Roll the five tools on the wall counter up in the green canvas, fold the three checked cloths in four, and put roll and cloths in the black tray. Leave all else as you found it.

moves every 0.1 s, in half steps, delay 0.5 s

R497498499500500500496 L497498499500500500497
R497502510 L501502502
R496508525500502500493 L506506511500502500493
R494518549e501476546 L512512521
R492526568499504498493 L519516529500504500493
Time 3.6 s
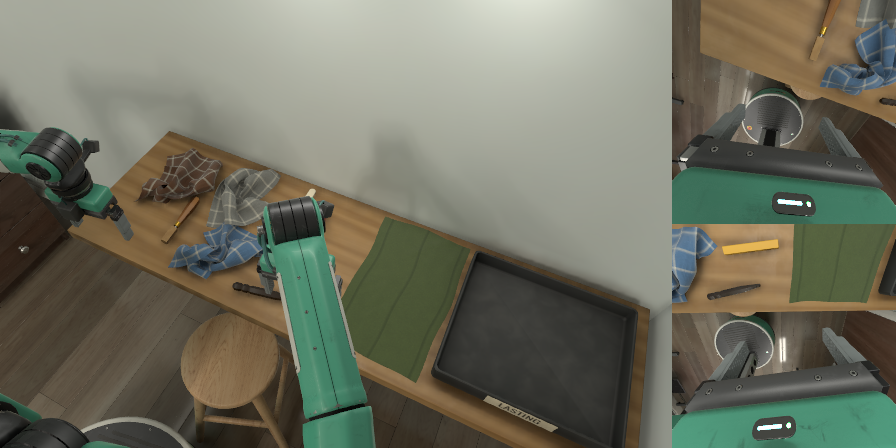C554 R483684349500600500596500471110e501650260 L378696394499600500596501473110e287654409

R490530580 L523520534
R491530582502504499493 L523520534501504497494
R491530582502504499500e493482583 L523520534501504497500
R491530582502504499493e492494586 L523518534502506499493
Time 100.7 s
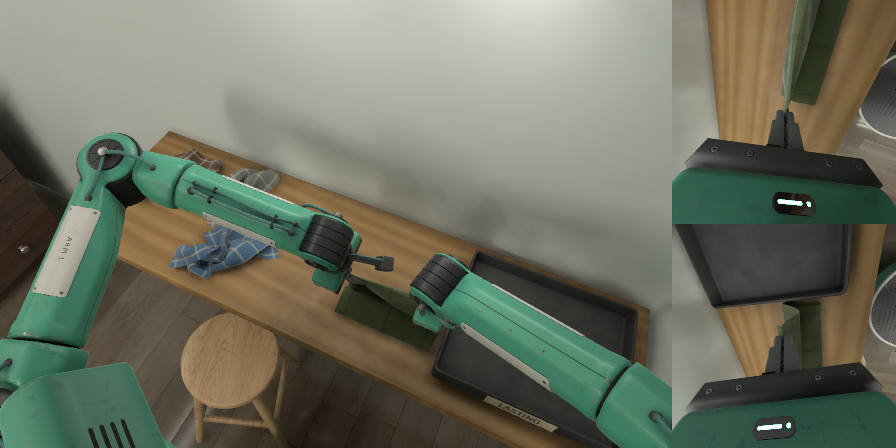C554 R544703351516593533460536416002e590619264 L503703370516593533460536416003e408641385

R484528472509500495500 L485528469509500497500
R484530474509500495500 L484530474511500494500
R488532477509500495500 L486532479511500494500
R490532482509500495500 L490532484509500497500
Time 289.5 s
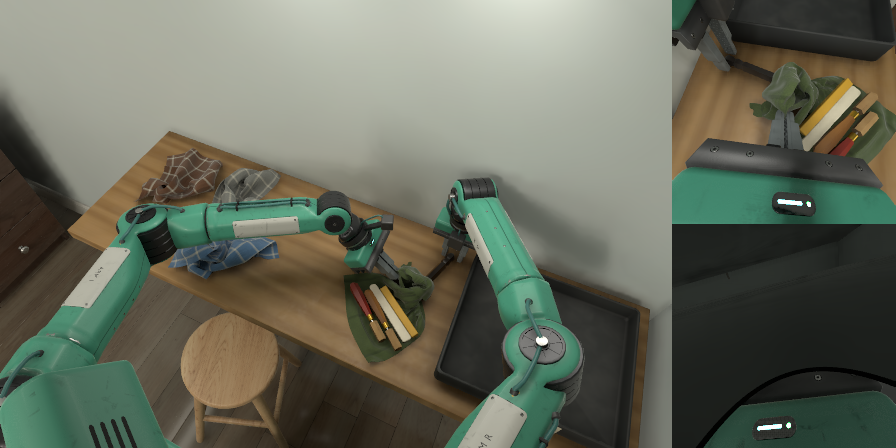C554 R567730401500600500587500452028e570657309 L533726384563574477458507409002e406687385

hold
hold
hold
R499496496
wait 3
R494498489
R488498479
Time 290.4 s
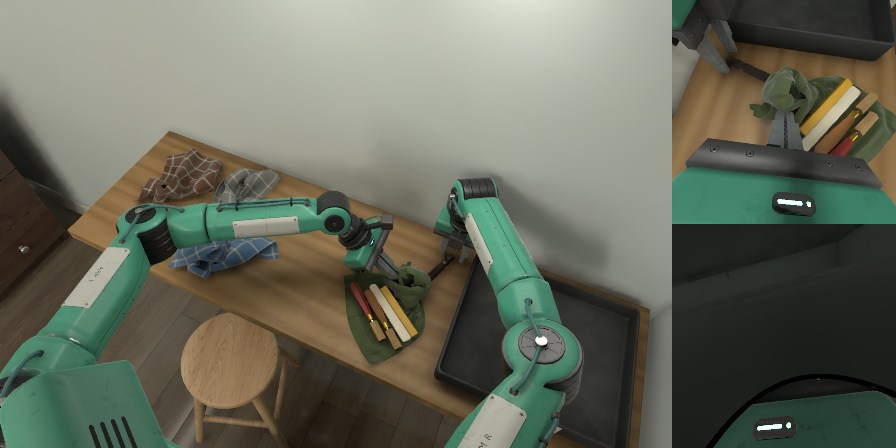C554 R567730401500600500588500452036e570657309 L533726384563574477458507409002e406687385

R482496466
R477496459
R476498455
R475498458
R476496462
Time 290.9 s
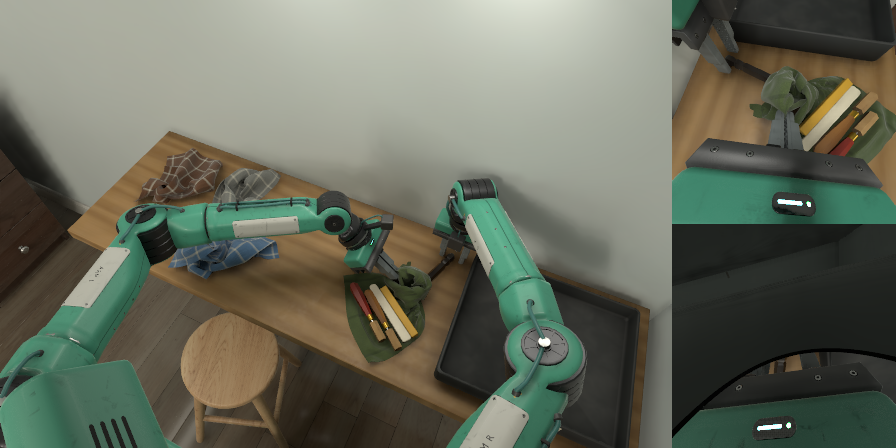C554 R566730399500600500588500452036e572657307 L533726384563574477458507409002e406687385

R480496467e513490483
R484498474e508490487
R489498481
R493498487
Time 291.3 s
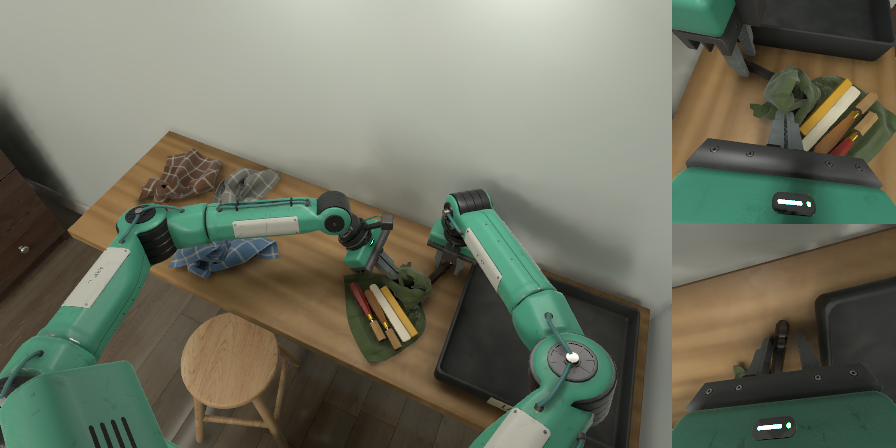C554 R562730391500600500588500452036e577654302 L533726384563574477458507409002e406687385

hold
hold
hold
R497498499
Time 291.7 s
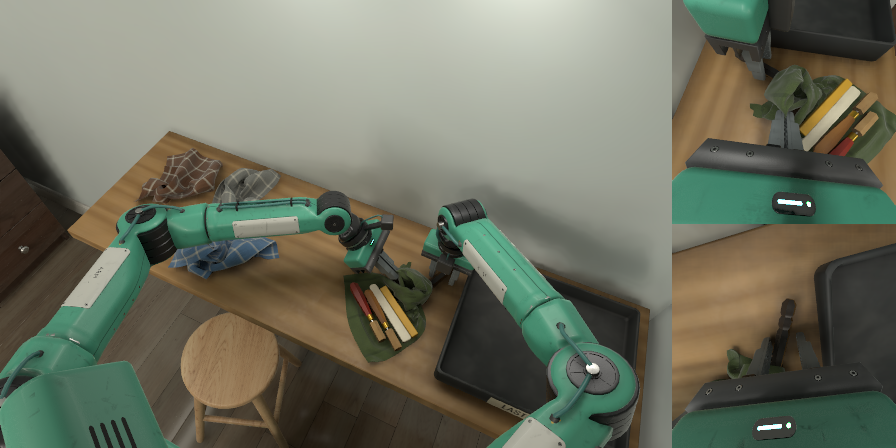C554 R558730385500600500588500452036e581651297 L533726384563574477458507409002e406687385

R497498499500500500497
R496500499
R496502499
R495504498
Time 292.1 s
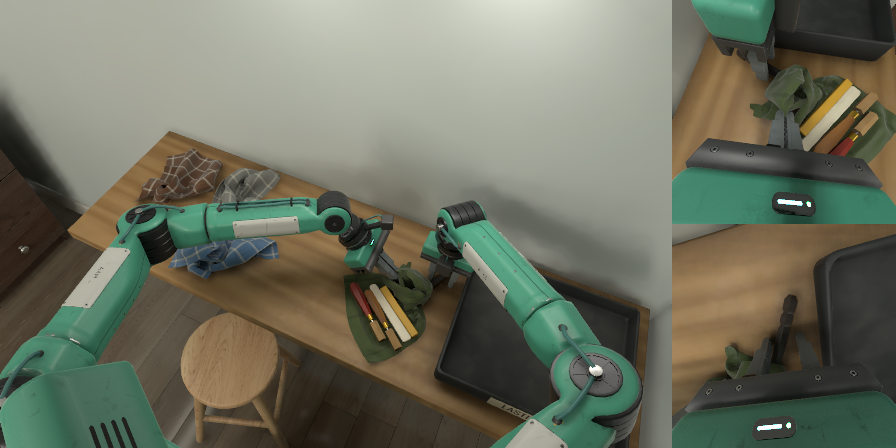C554 R558730384500600500588500452036e581651297 L533726384563574477458507409002e406687385

R495502498502500499497
R495502498
hold
R497500499
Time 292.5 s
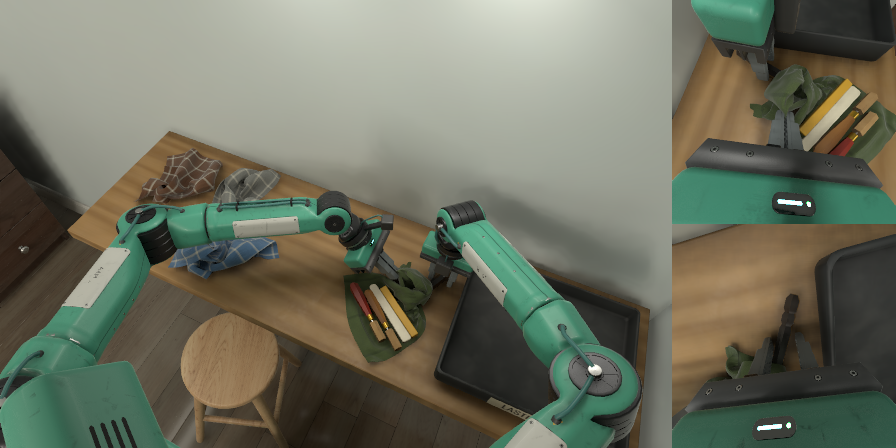C554 R558730384500600499588500452033e581651297 L533726384563574477458507409002e406687385

hold
hold
hold
R499498498500500500470
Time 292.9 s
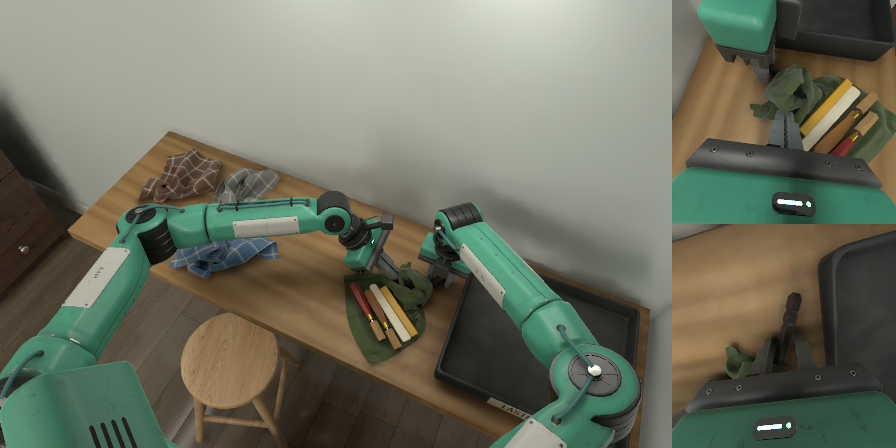C554 R557731384500600500588500452030e581652297 L533726384563574477458507409002e406687385

hold
hold
hold
hold
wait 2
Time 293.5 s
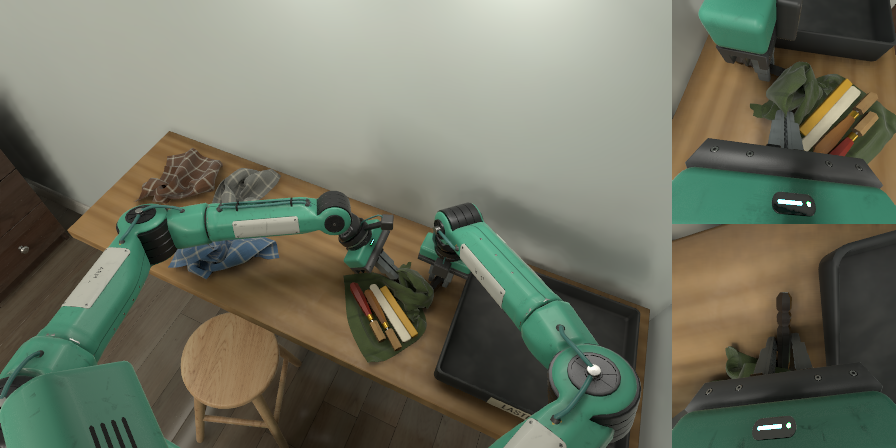C554 R557731385500600500588500452018e581652297 L533726384563574477458507410002e406687385

hold
R501494496
R501488496
R501486497
R503488497
R503488497
R501488496
R501492496
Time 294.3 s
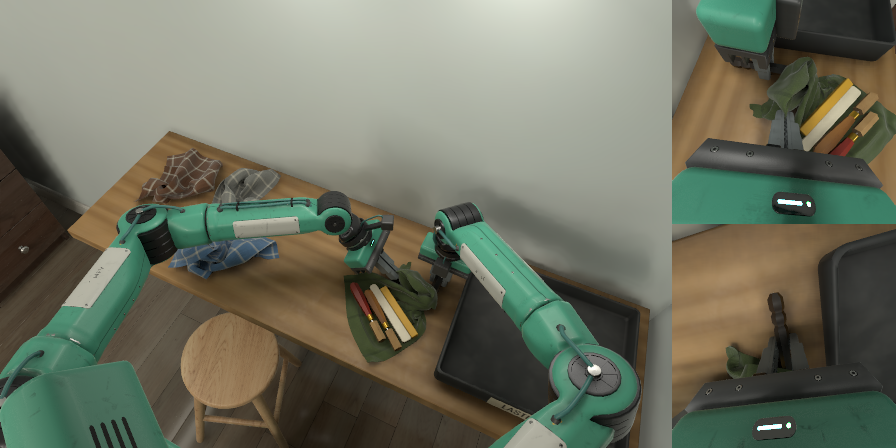C554 R557731384500600500588500452018e581652297 L533726384563574477458507409002e406687385

hold
hold
hold
L496498499
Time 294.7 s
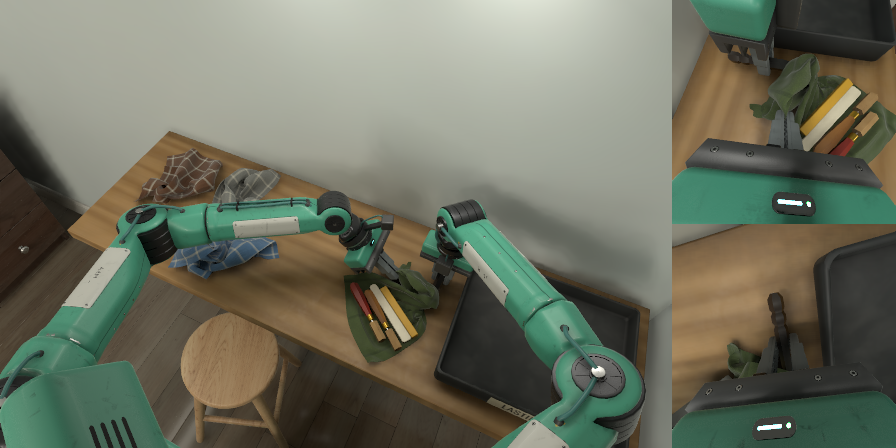C554 R557728384500600500588500452018e582651296 L533726384563574477458507409002e406687385

L494498502
L491498503
L489496506
R499498498 L489496506
L489496504
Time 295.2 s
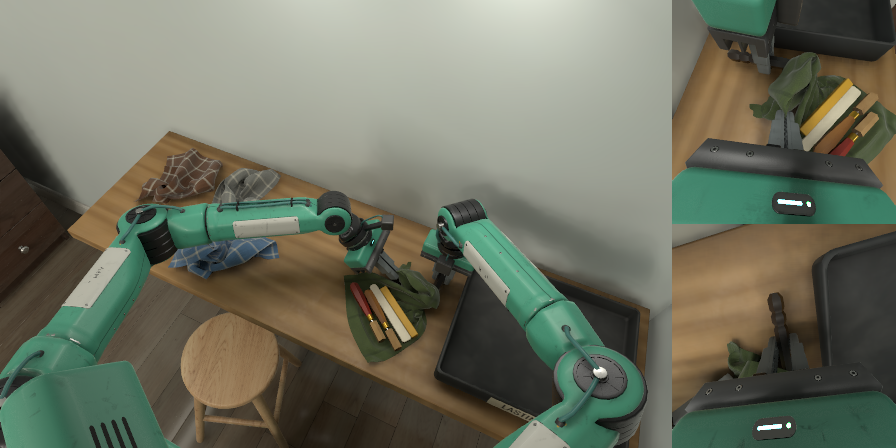C554 R558728384500600500588500452018e582650296 L533726384563574477458507409002e406687385

R501498497 L491498503
L491498503
hold
L494496502
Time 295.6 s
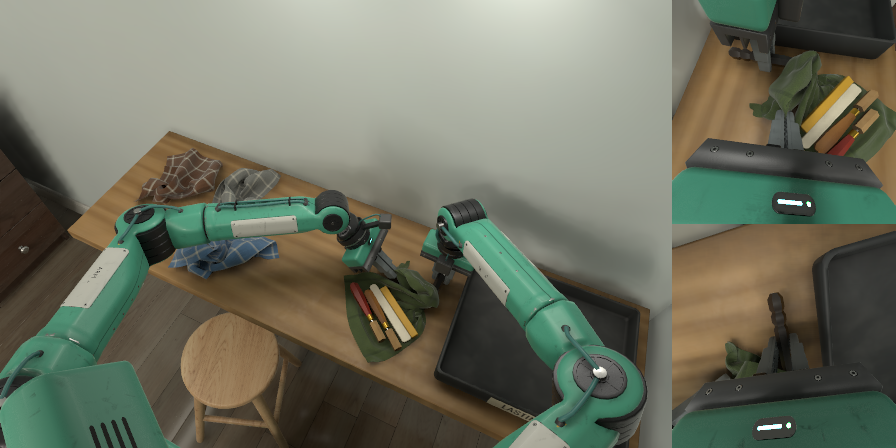C554 R557728384500600500587500451018e582650296 L532726385563574477458507409002e405687385

hold
hold
hold
hold
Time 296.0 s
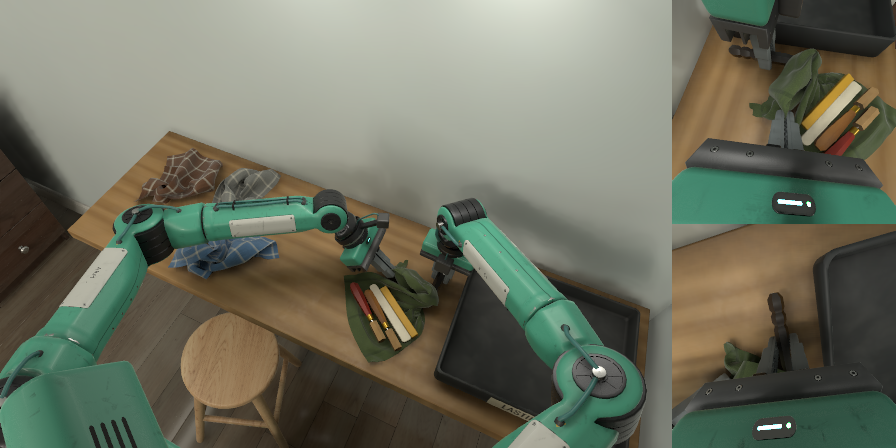C554 R557728384499600500587501451018e582650296 L531726385563574477458507410002e404688385

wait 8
L492496503
hold
L491496503
L489496504
L489496504
L489496506
L491496505
hold
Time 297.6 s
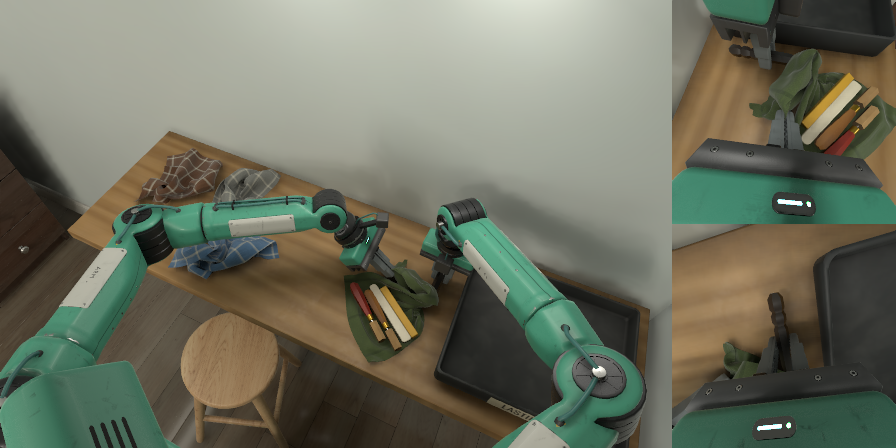C554 R557728384499600500587501451018e582650296 L531726386563574477458507410002e404688385

hold
L491496503
hold
L489496506
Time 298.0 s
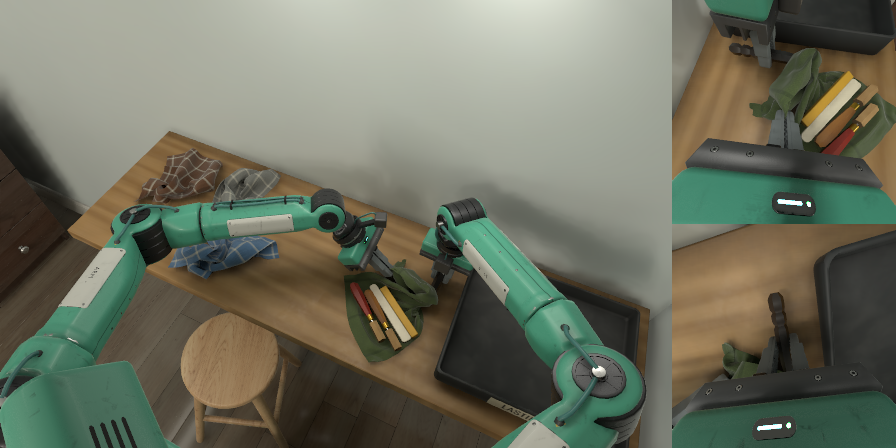C554 R557727384499600500587501451018e581650296 L530726386563574477458507410002e403688385

L487496507
L487496507
L489496506
hold
L491496505
hold
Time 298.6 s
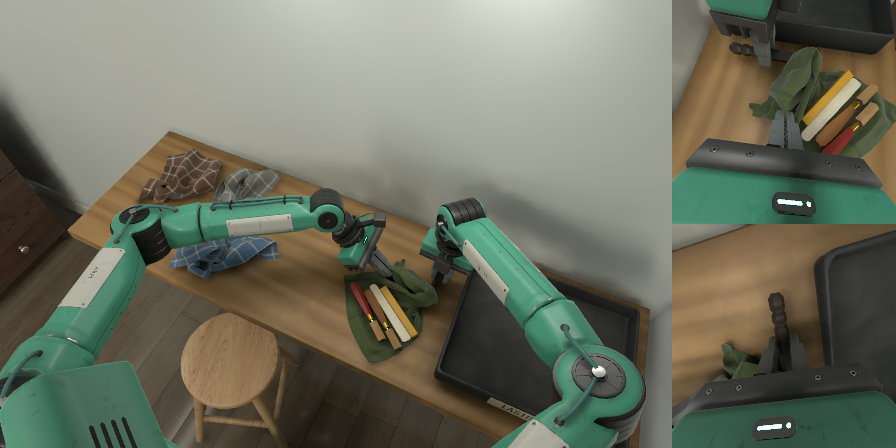C554 R557727384499600500587501450018e581650296 L530726386563574477458507410002e402688385

hold
L489496506
L487496507
L487496507
L487496507
L486496507
L486496509
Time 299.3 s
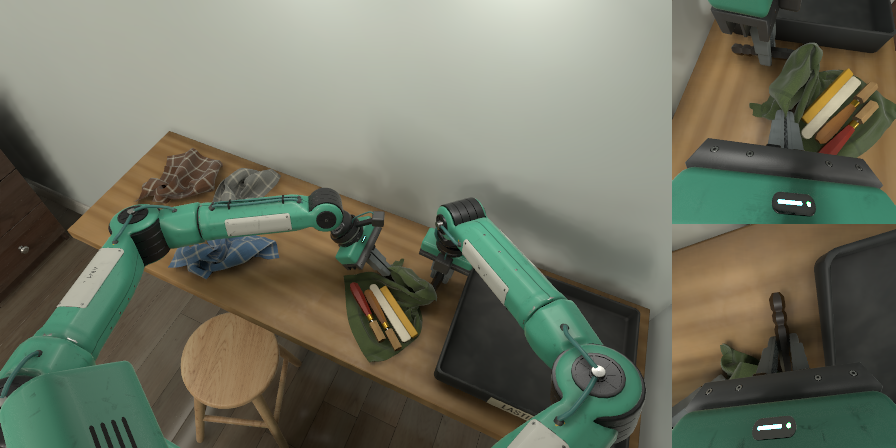C554 R557727385499600500587501450018e581650296 L529726386563574477458507410002e402688385

hold
hold
hold
hold
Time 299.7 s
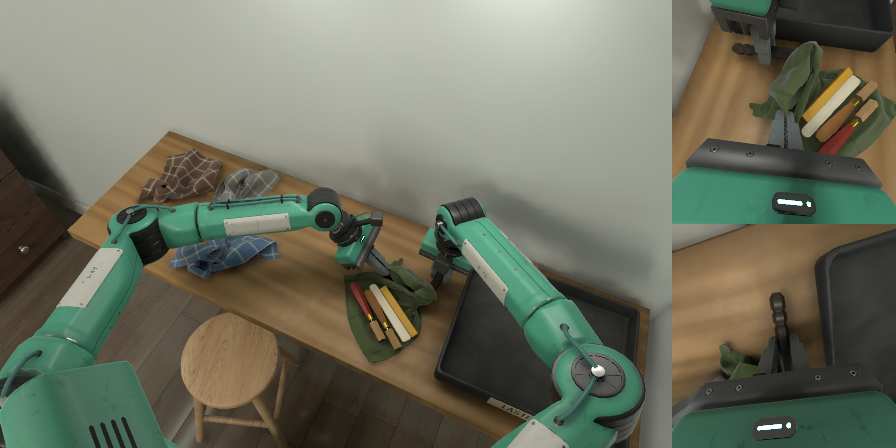C554 R557727385499600500587501450018e581650296 L528726387563574476458507410002e401688385

hold
hold
hold
hold
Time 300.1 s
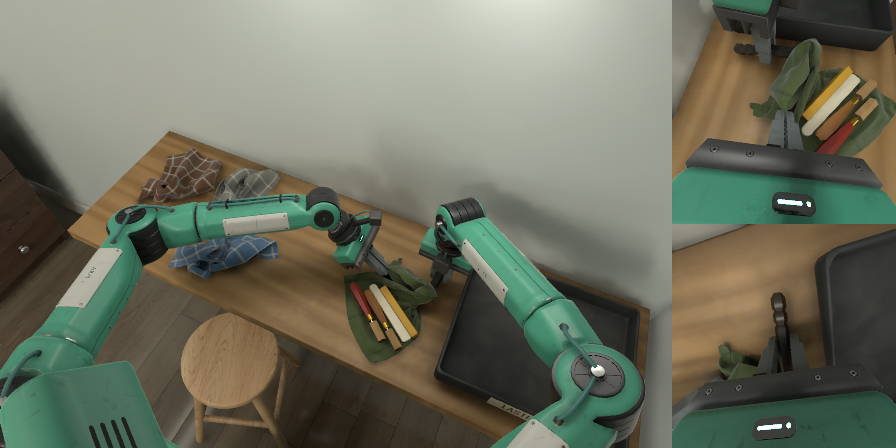C554 R557728385499600500587501450018e581650296 L528726387563574476458507410002e401688385

hold
hold
hold
hold
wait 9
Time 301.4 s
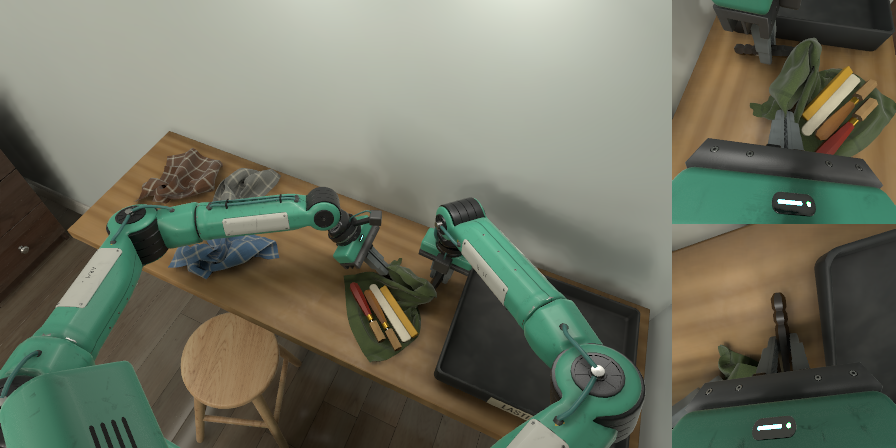C554 R557728385500600500587501450019e581650296 L528726387563574476458507410002e401688385

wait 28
L495496504
L498496501e503494501
L506496498
L511496496
L513498493
L512498492
L509498495
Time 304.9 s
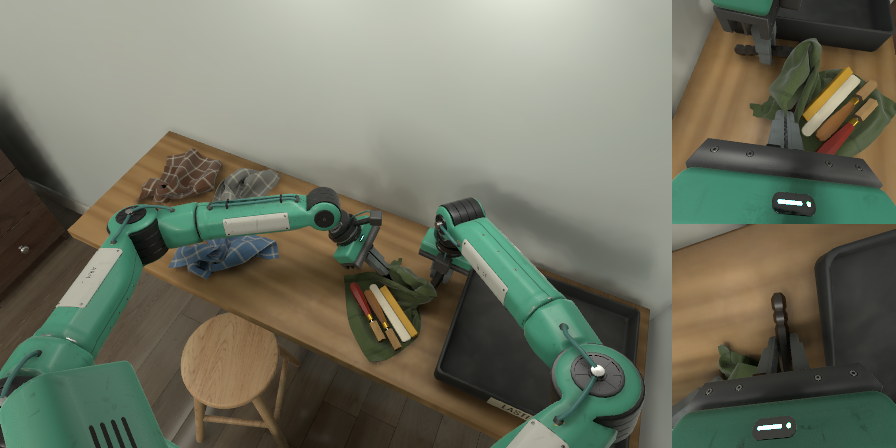C554 R557728385500600500587500450019e581650296 L528726387563574476458507410002e401688385

L507496495
hold
hold
hold
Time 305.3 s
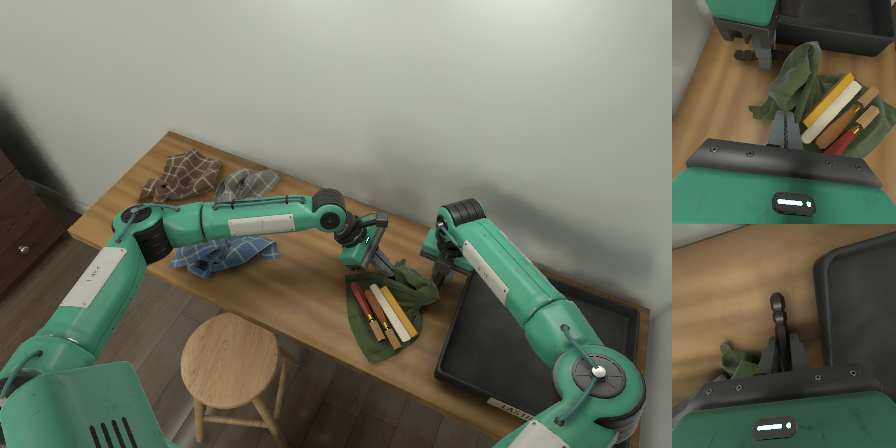C554 R557728384500600500587500451018e582650296 L531726386563574477458507410002e404687385

hold
R499494498501506497500
R501490497505512496500 L496498499
R503486497508518493500 L494496500
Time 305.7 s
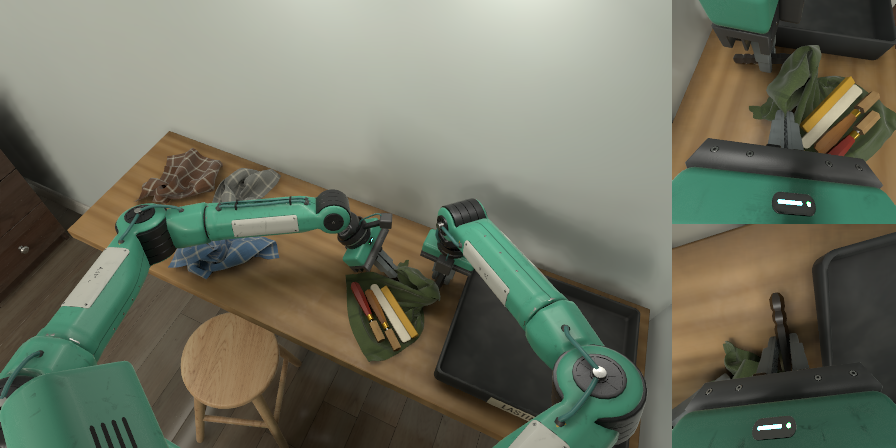C554 R558728384500600500588500452018e582650296 L533726385563574477458507409002e405687385

R504484494512524492500 L493494498
R502484495514526491500 L493494498
R502486495511526490500 L494494500
R502486495511526490500 L494494500
R502486495511528490500 L492494501
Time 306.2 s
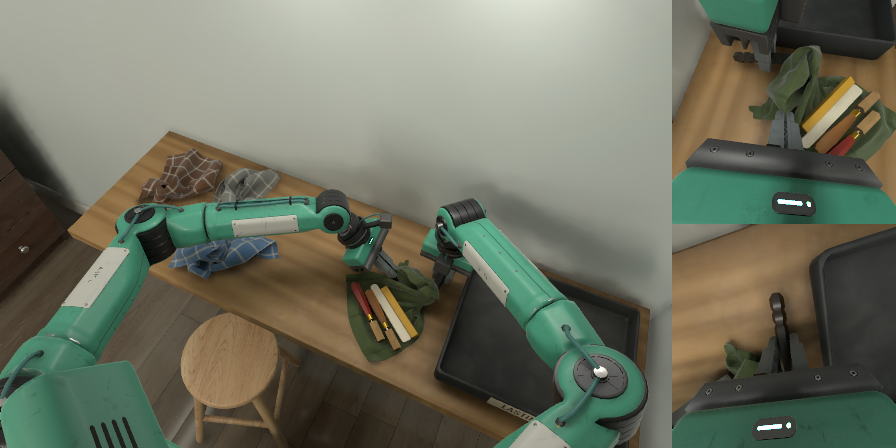C554 R558727384502600501585499448018e582649295 L532726385563574477458507409002e405687385

R502486493509528490500e494482502 L492494501
R501488491507528491500e490482508 L494494500
R501490491506528492500e490484508 L494496500
R500490489504530492500 L492496503
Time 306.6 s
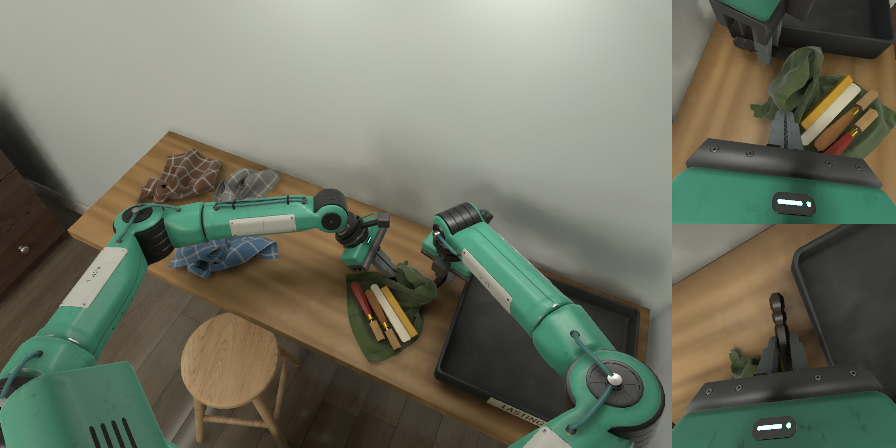C554 R559725383509599509574499433018e583646293 L531725385563574477458507409002e404687385

R500488489504530492500 L492496503
R502490487503530490500 L492496501
R502490487503530490500 L494494500
R500490487504530492500 L494494500
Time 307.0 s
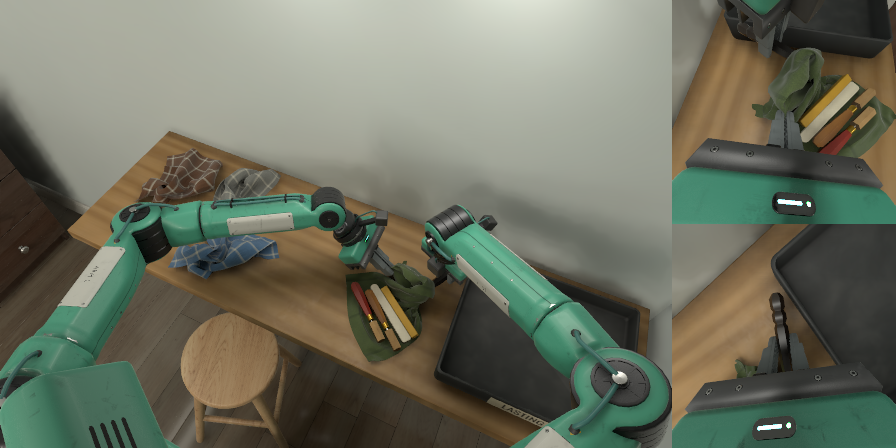C554 R560722382518598513559499419018e583641292 L530724386563574477458507409002e403686385

R498492488504530492500 L494494502
R497492486503530490500 L492496503
R497494486503530490500 L492496503
R497494486502530493500 L494496500
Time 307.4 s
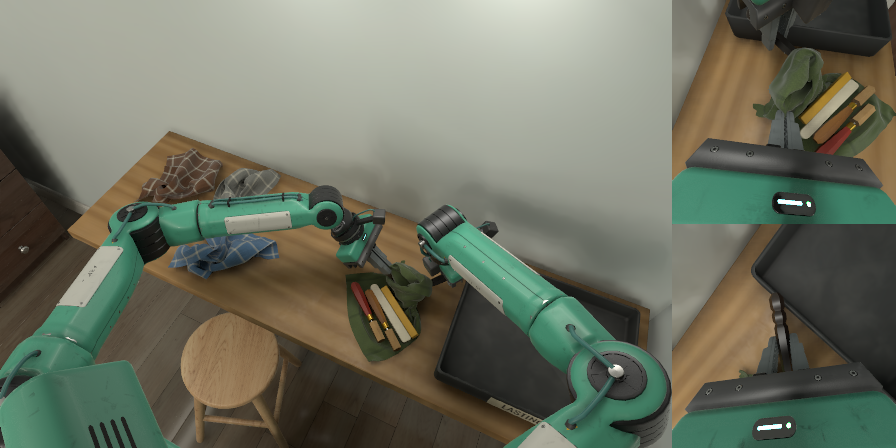C554 R560721380527596510540499408018e581638293 L529724386563574477458507409002e402686385

R497496486501530496500 L496496499
R497496486501532496500 L496496499
R495496485501532497500e484498516 L494496500
R493496486499532498500 L494496500
